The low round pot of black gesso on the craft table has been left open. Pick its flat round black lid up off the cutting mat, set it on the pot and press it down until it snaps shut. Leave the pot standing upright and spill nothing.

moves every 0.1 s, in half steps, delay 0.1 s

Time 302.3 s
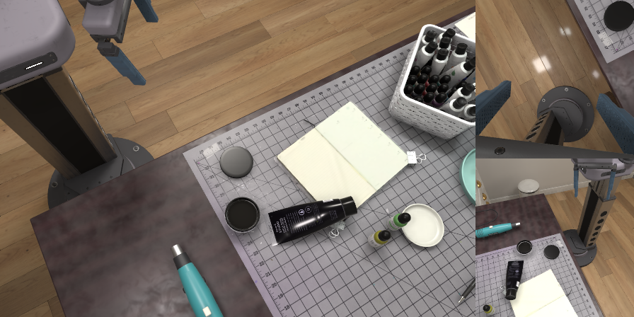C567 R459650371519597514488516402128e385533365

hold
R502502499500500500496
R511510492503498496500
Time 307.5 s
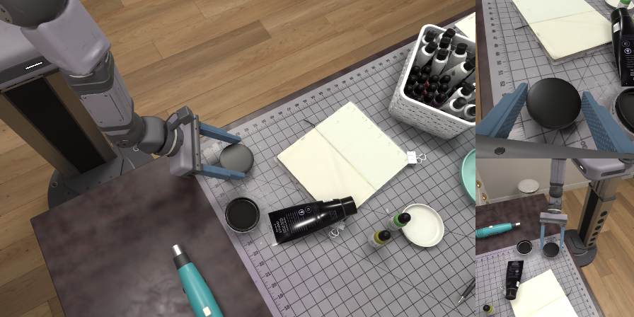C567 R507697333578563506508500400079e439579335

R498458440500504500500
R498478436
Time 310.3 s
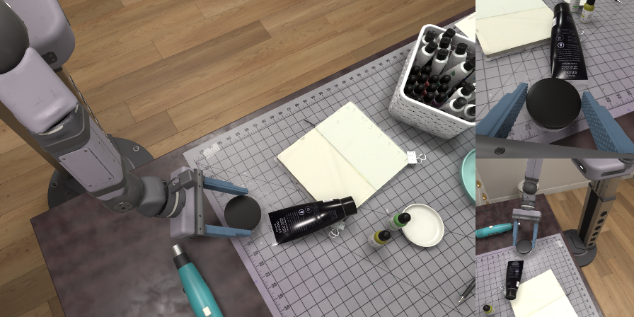C567 R510697301578562504505500400092e430583319

R502498499
R500490500
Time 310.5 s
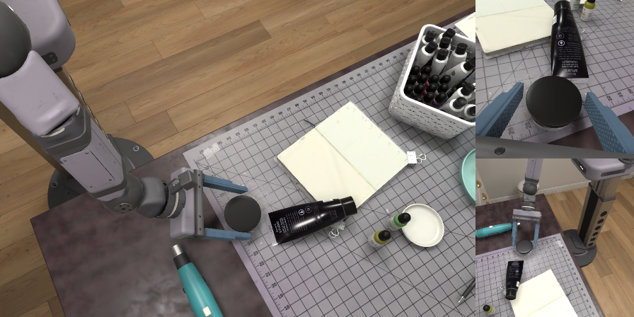C567 R510697301578562504505500400091e430584319

R500476500
R500472500
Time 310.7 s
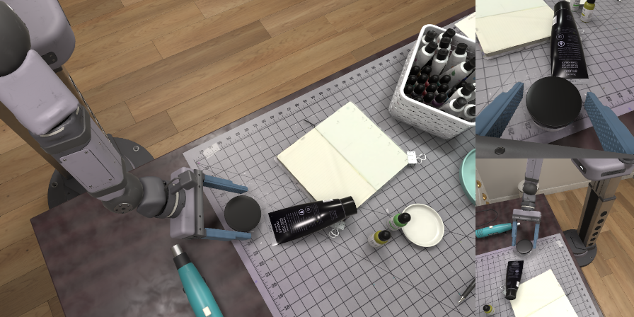C567 R510696301578562504505500400091e430583319

R502480499
R503492501
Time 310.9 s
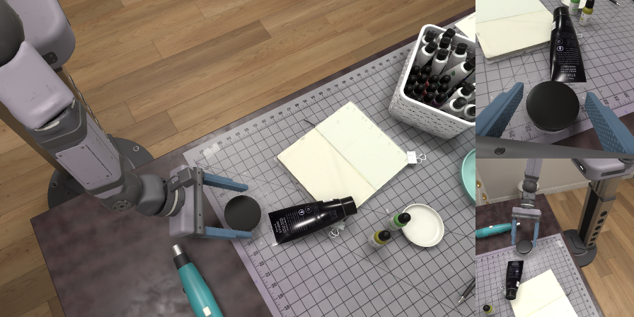C567 R510693301578562504505500400091e429580320

hold
R502500499
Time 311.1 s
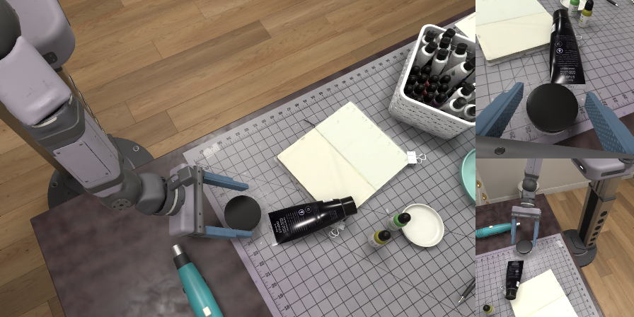C567 R510692301578562504505500400091e429579320

R500500500500500500460
R500500500500500500460
R500500500500500500460
hold
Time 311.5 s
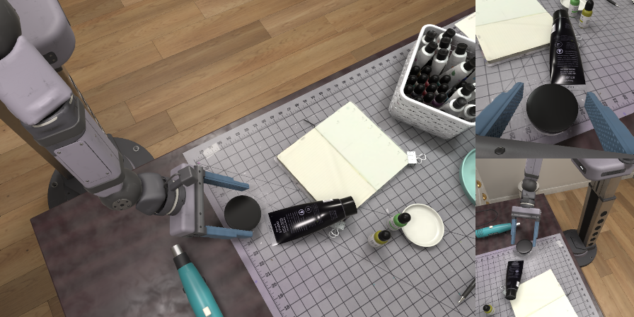C567 R510692301578562504505500400091e429579320

hold
hold
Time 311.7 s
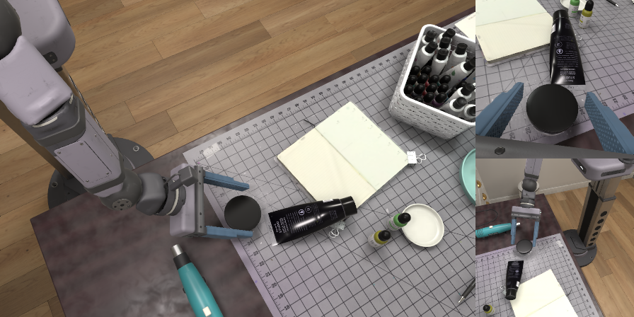C567 R510692301578562504505500400084e429579320

R500500500500500500460
R500500500500500500468
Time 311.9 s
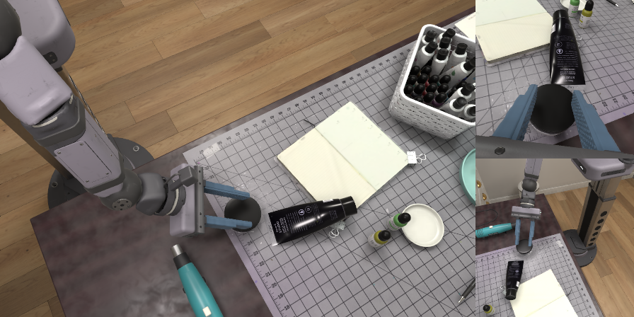C567 R510692301578562504505500400051e429580320

hold
hold
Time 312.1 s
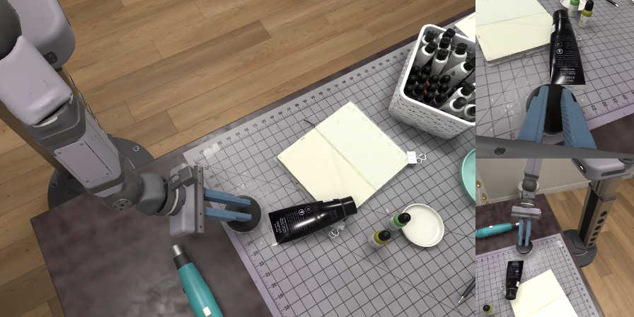C567 R510692301578562504505500400020e429580320

R500502500
R500510500
R500518500
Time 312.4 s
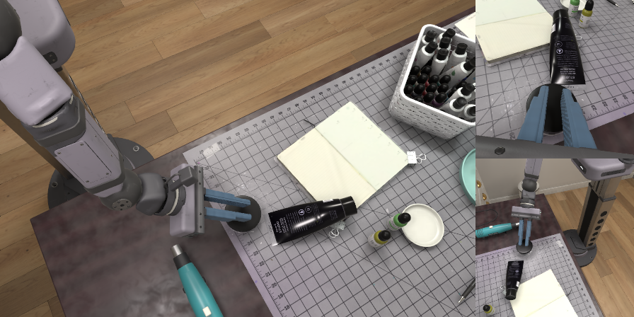C567 R510693301578562504505500400020e429580320

R496524502
R495528503
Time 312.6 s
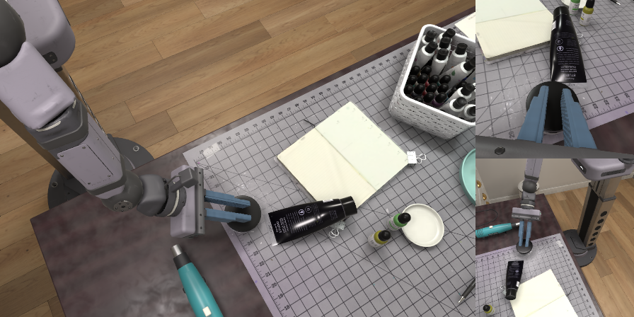C567 R511694301579562504505500400020e430581320

R488540504
R488548504
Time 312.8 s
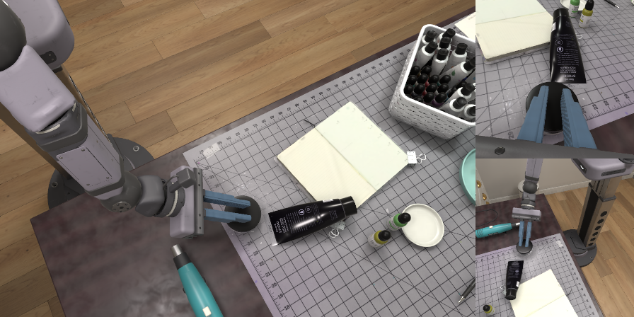C567 R510695301580560504505499400020e430583319

R488548507
hold
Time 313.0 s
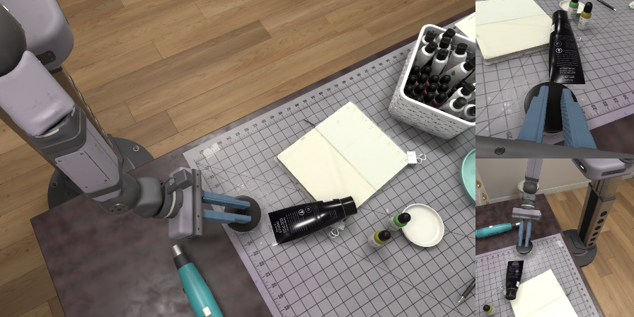C567 R510695300581558504505499400019e430584318

hold
hold
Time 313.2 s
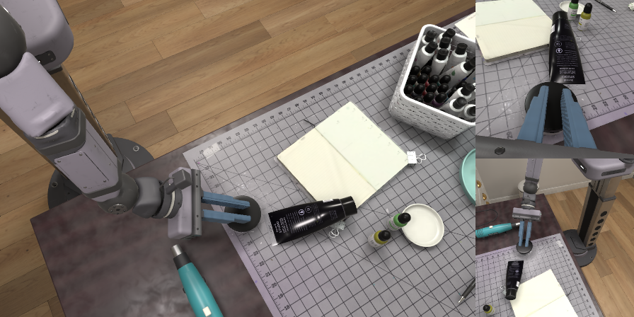C567 R510695300582557504505499400019e430584318

R494520506
R499492503
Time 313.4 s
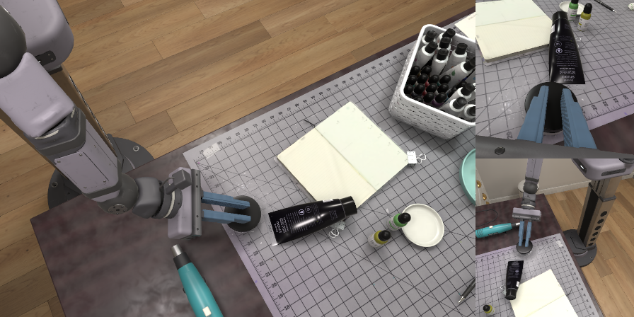C567 R510695300581558504505499400020e430584318

R503464501
R497438499500500504540
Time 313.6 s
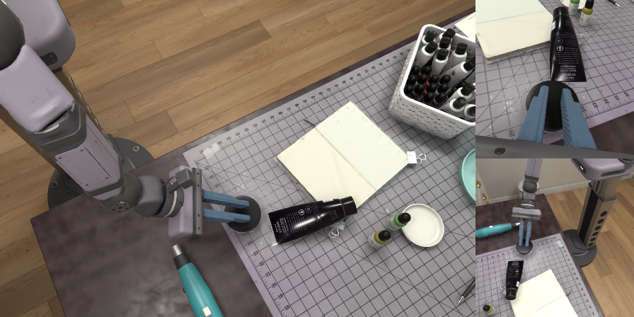C567 R510693300579561504505500400020e430582319

R479426500499500503540
R470420498500500500540
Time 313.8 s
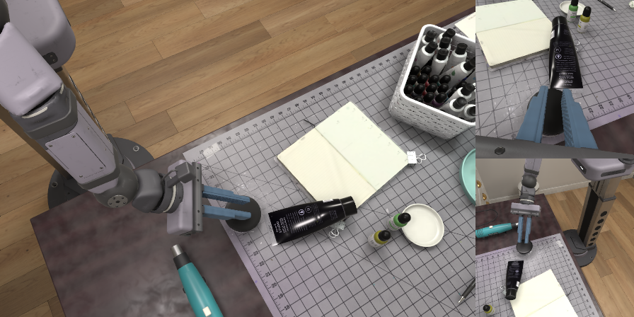C567 R509686300578562504505500400037e428576321

R465426498500500500540
R461438498500500500540
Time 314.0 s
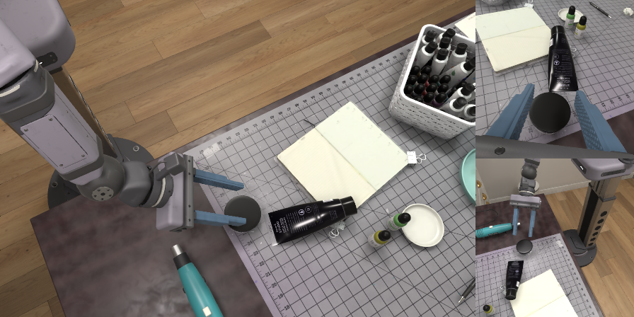C567 R505677300578562504505500400075e424568323

R462452497501500502537
R470464498
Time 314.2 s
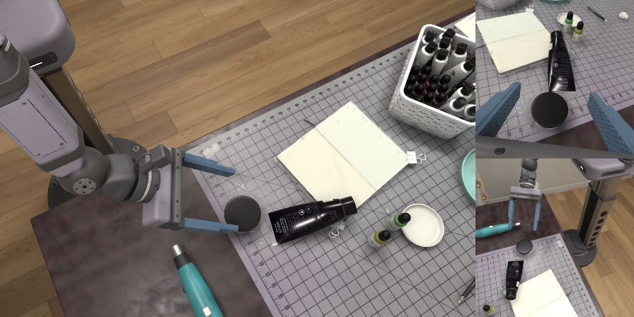C567 R501670300578562503505500400115e419561325

R484482499
hold
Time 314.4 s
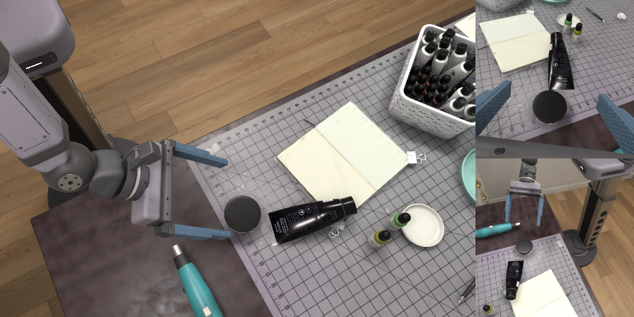C567 R498667300578563503504500400128e416558326

hold
R500500500
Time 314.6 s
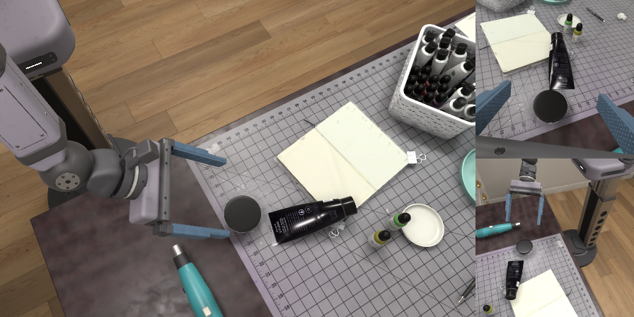C567 R498667300578563504505500400128e415557326

hold
R500500500
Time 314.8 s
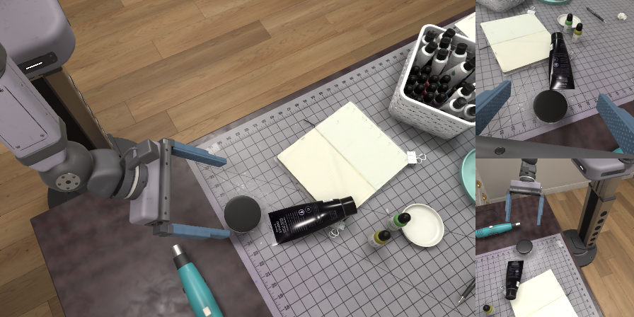C567 R498667300578563504505500400128e415557326

hold
hold
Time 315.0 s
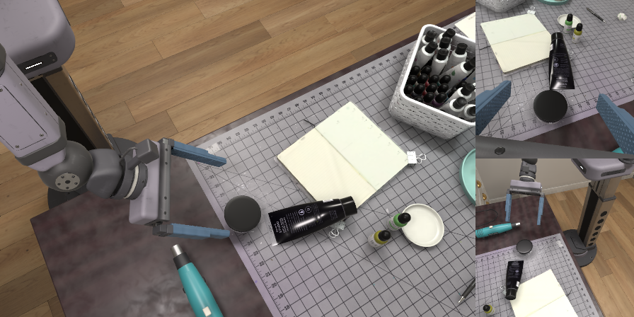C567 R498667300578563504505500400128e415557326

hold
hold
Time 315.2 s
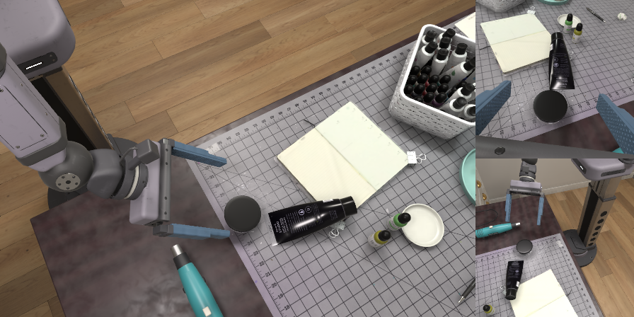C567 R498667300578563504505500400128e415557326

hold
hold
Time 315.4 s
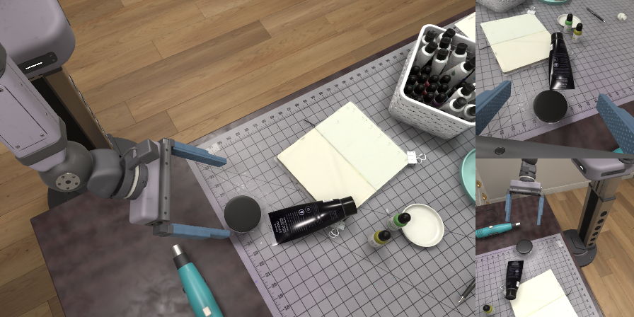C567 R498667300578563504505500400128e415557326

hold
hold
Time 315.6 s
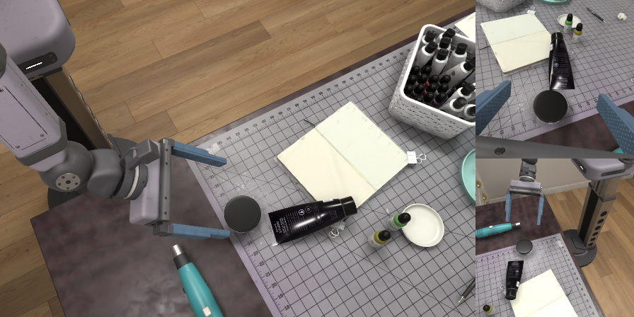C567 R498667300578563504505500400128e415557326

done
